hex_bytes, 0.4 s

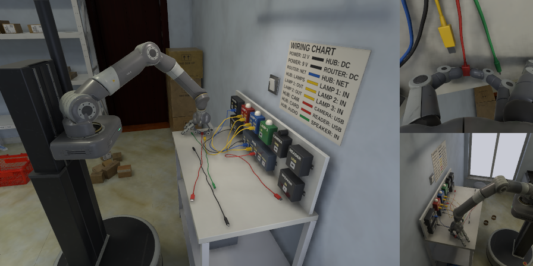R 12 666 1313, 2 98 21, -98 -2 19, 14, tips 0 -20 158, 30 125 156, 0 17 160, -30 124 157. Camera 671, 0 45 89, 100 1 0

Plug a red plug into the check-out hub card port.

7FC8067FE800800800FFF8008AA7958007AC8548006EB743800786859
